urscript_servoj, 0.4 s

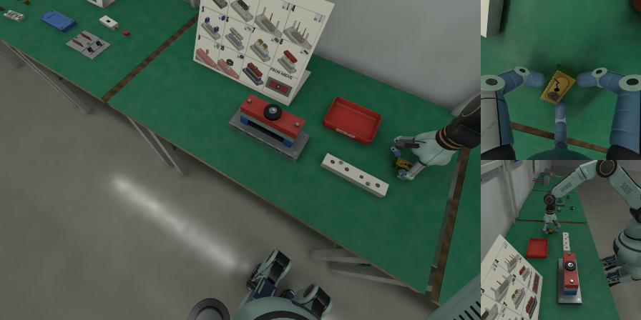R joints -5 35 84 -1 50 -3, 544 48 810, 0 0 -100, 99 15 0, 49, tips 0 -33 133, 28 16 133, -28 16 133. Torso joints 180. Base. Camera 23 250 1406, 30 27 -91, 67 -74 0
servoj([-0.0841, 0.6187, 1.4691, -0.0180, 0.8691, -0.0540])
rq_move(168)
set_thumb([0.000, -0.033, 0.133])
set_index([0.028, 0.016, 0.133])
set_middle([-0.028, 0.016, 0.133])
set_torso([0.180])
set_base([0.000, 0.000, 0.0000])

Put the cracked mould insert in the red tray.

servoj([-0.0838, 0.6180, 1.4719, -0.0180, 0.8659, -0.0544])
rq_move(185)
set_thumb([0.000, -0.028, 0.132])
set_index([0.024, 0.013, 0.133])
set_middle([-0.023, 0.014, 0.133])
set_base([0.000, 0.000, -0.0001])
